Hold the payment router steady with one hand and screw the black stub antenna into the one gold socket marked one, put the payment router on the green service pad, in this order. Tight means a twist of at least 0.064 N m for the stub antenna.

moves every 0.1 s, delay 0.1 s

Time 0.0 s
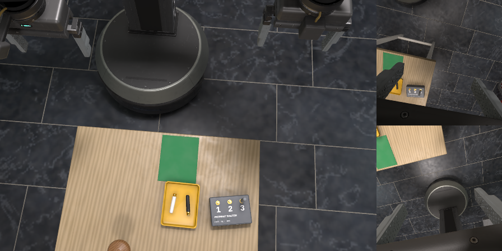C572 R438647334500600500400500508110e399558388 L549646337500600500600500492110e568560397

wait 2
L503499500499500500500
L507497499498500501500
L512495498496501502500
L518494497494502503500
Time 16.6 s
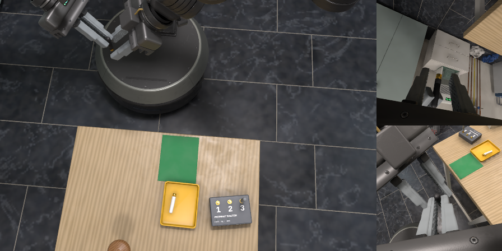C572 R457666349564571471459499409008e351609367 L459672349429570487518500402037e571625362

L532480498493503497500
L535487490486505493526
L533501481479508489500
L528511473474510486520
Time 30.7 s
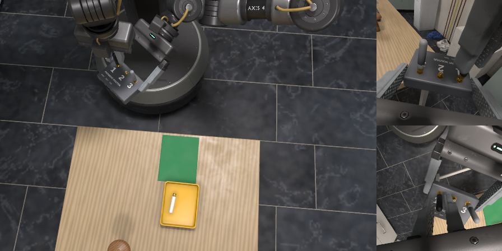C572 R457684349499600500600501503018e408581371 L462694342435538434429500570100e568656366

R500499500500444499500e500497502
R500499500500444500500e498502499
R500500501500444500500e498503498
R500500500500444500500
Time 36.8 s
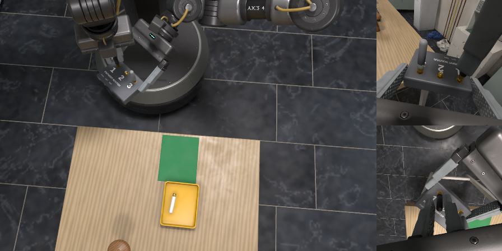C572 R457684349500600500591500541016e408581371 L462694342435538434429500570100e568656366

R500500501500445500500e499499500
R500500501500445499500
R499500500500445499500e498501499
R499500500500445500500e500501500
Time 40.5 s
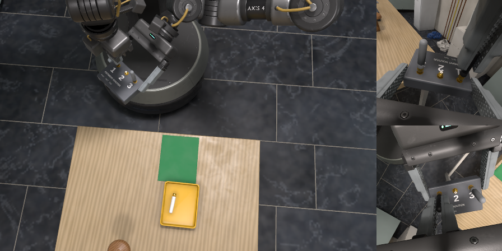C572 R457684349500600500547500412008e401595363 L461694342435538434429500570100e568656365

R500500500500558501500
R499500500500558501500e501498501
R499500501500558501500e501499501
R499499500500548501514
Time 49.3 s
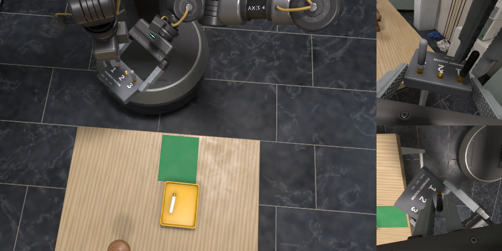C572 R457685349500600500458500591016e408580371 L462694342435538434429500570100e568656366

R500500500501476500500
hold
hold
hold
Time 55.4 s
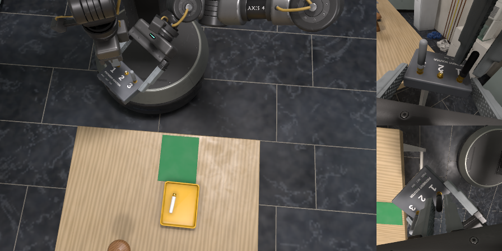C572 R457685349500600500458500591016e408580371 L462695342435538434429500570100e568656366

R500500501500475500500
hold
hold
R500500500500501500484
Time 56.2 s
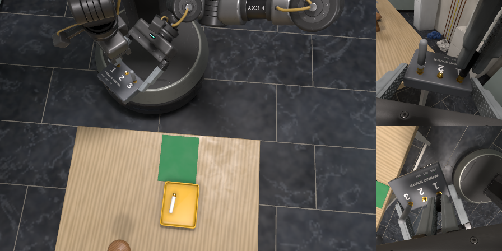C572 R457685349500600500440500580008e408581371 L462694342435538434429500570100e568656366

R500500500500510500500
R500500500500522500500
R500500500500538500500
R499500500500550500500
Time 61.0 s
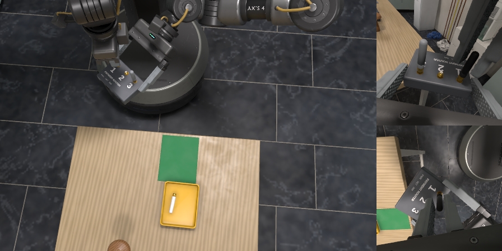C572 R457685349500600500463499593016e408581371 L462694342435538434429500570100e568656366

R500500500500465500500
hold
hold
hold
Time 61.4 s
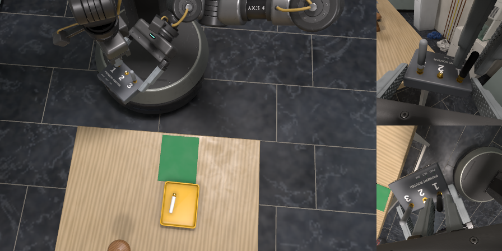C572 R457685349499600500444500583016e409580372 L462694342435538434429500570100e568656366

R499500501500500499484
hold
R500500500500500500500
R500500500
hold
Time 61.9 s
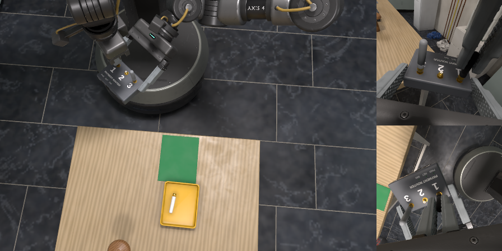C572 R457685349500600500444500583008e409580372 L462694342435538434429500570100e568656366

hold
R500500501500505500500
R500500501500514500500
R500500500500526500500
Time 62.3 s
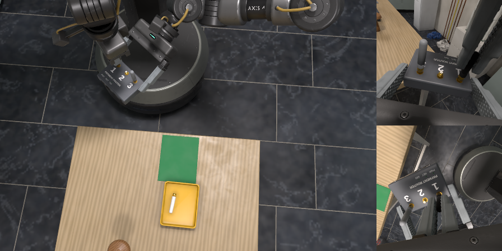C572 R457685349500600500451500587008e408580371 L462694343435538434429500570100e568656366

R500500500500538500500
R500500500500547500500
R500500500500550500500
R500500500500549500500
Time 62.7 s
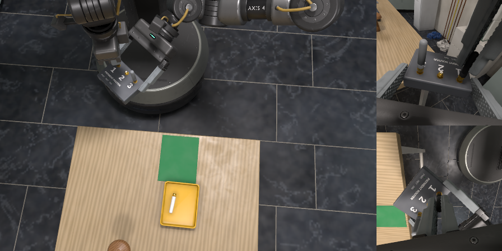C572 R457685349500600500502500600008e405585369 L462694342435538434429500570100e568656366

R500500500500549500500
R500500500500550500500
R500500500500550500500e497509495
R500500500500549500500
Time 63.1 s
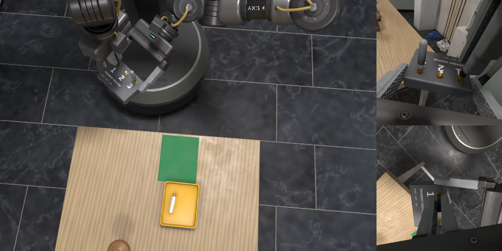C572 R457685349500600500567500574008e403589366 L462694342435538434429500570100e568656366

R500500500500550501500
R500500500500551501500
R500500500500550500500
R499500500500546500500
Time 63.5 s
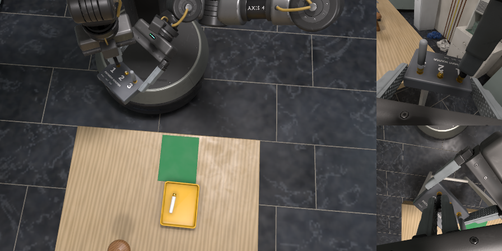C572 R457685349500600500599500511008e401594364 L462694342435538434429500570100e568656365

R499500500500540500500e499506498
R499500500500534501500
R500500500500532501500e502495502
R500500500500531500500
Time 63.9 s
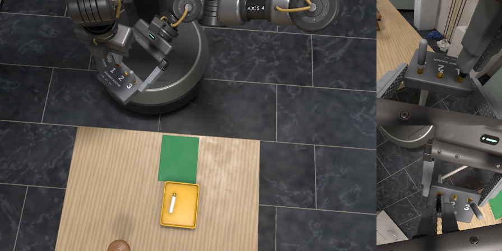C572 R457685349500600501587500451008e401595363 L462695342435538434429500570100e568656365

R500499500499530500500
R499500500500530501500e500503499
R499500500500532501500e502496502
R499500500500532501500
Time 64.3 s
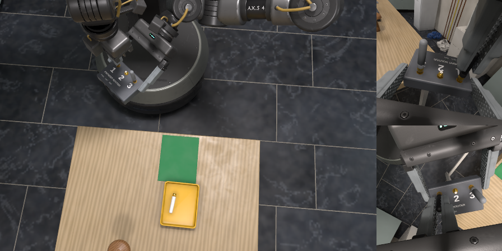C572 R457685349500600501562500422008e401595363 L461695342435538434429500570100e568656365

R500499501500531501500e500500500
R499500500500531500500
R499500500500531500500e501497501
R499500500500528501500
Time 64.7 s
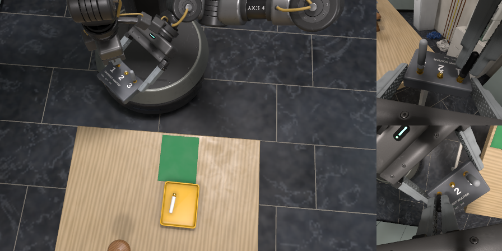C572 R457685349501600500516500401008e400596363 L462695342435538434429500570100e568656365

R500499501500490500500e500502499
hold
R500500500
L499500500
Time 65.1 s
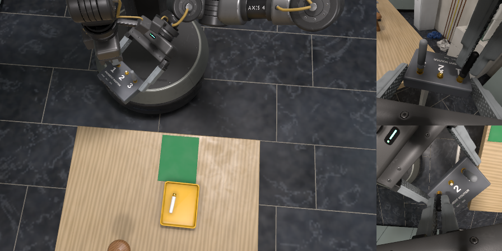C572 R457685349500600500525500403008e400596363 L462694342435538434429500570100e568656366

hold
R501499501500502500500
R500499501500508500500e502493503
R500499500500510500500
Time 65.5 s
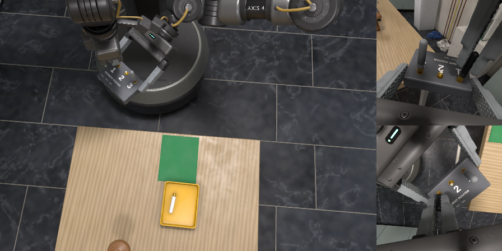C572 R457685349500600500520500402008e401595363 L462695343435538434429500570100e568656366

hold
R500499500
hold
hold
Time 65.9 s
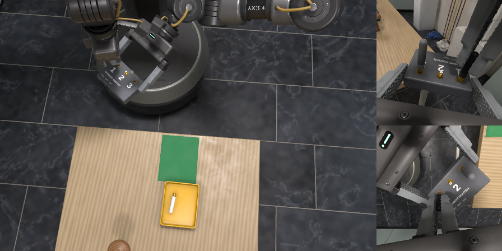C572 R457685349500600500515500401008e401595363 L462695342435538434429500570100e568656366

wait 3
R500498501
hold
hold
R500499500
R500499500500501500500
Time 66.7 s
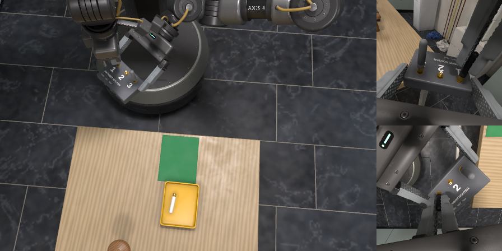C572 R457685349500600500515500401008e401595363 L462694343435537434429500570100e568656366

R500499500500504500500
R500499500500507500500
R500499500500506500500e500497501
hold
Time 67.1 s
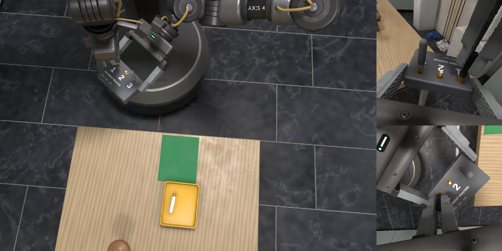C572 R457685349500600500509500400008e401595363 L462695342435538434429500570100e568656366

hold
hold
R500498500500501500514
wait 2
R500499500500500500500
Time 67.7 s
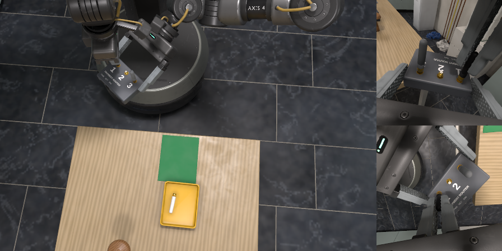C572 R457685349500600500508500400008e401594363 L462694343435537434429499570100e568656366

hold
hold
R500499501
hold
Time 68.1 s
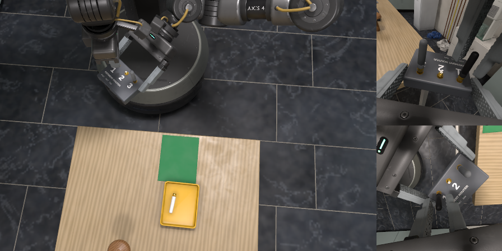C572 R457685349500600500508500400022e401594364 L462695342435538434429500570100e568656366

R500494501
R500483500
R497472502
R491464505500500500503e489471512
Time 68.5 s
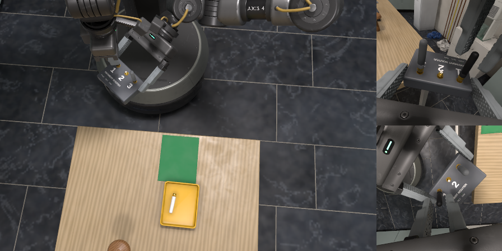C572 R457678349500600500508500400022e400590365 L462695342435538434429500570100e568656366

R482464509500500500507e482466515
R474475514e473473512
R470486516e468484508
R472493514
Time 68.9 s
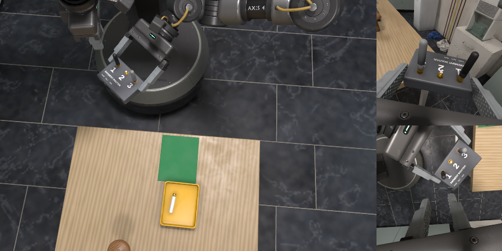C572 R448667354500600500508500400029e390579370 L462695343435538434429500570100e568656366

R477495511501500500504 L502500496500502500500
R485496509 L508502489500505500500e516477503
R491498506 L516504480500508501500e528473511
L524507472500512500500e534471517
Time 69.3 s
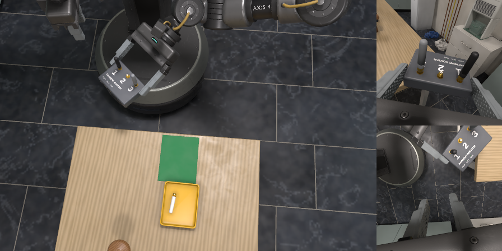C572 R440666358501600500508500400033e382578371 L465696337429537440435500576100e574649367

L530507465500515500500e531467516
L534504460500517500500
L535502459500518500500
L536500458500518499500
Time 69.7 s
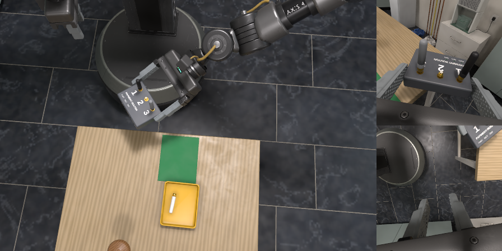C572 R440666358500600500508500400033e382578371 L479698321416537460456500590100e584638373

L536503458500518500500
L535510460500517500500
L531520465500516500500
L526526470500513500500
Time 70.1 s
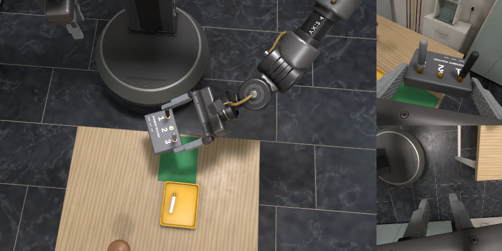C572 R441666358500600500508500400033e382578371 L493704305409538482480499598100e580638369

L519531478500510500500
L511533487499506500500
L505532494
L501527499
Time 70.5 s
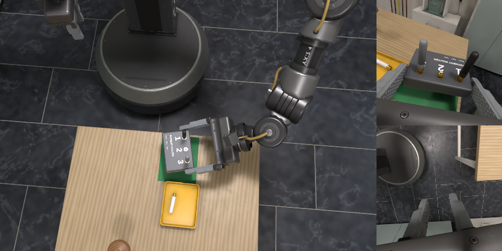C572 R440666358500600500508500400033e382578371 L498717300408538488487500599100e571649365

L500521501
L500514500
L500509500
hold
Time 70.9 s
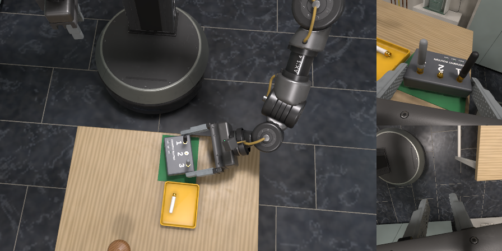C572 R440666358500600500508500400033e382578371 L498722300408538488487500599100e568655365

hold
L500501501500500500514
hold
hold
hold
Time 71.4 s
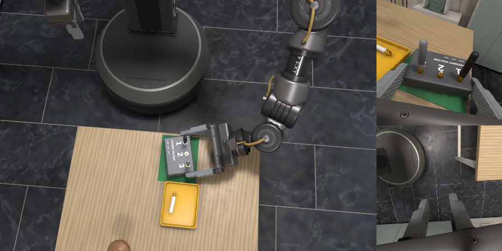C572 R440666358500600500508500400033e382578371 L498723300408537488487499599109e568656365

L500499500
L506493500
L514485501
L523478503
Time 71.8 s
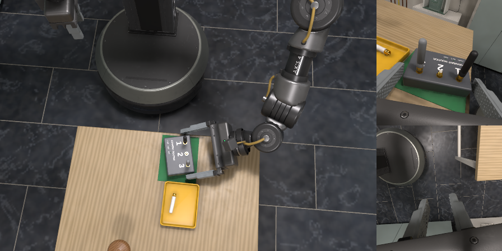C572 R440666358500600501508501400033e382578371 L499721300408537488487500599110e570653366

L529475504
L530477503
L529481502
L525485502
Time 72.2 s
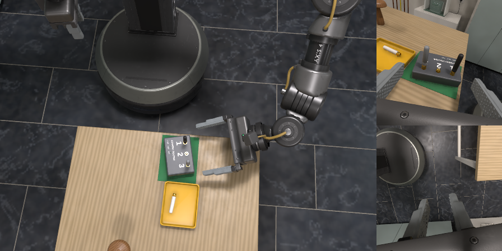C572 R441666358500600500508500400033e382578371 L512711302408537488487500599110e578646370

L521487501
L516491501
L511493501
L505497501
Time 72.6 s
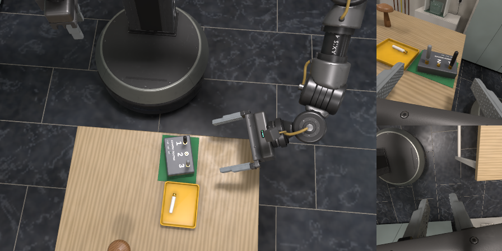C572 R440666358500600500508500400033e382578371 L519707302408537488487500599110e582643372

hold
L500500500
hold
hold
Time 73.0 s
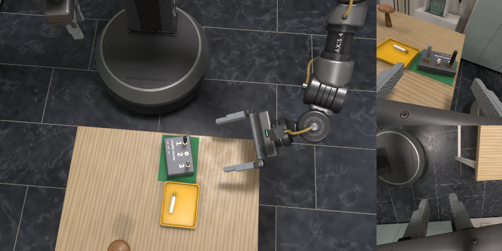C572 R440666358500600501508500400033e382578371 L520707302408537488487500599110e582643372

hold
hold
hold
hold
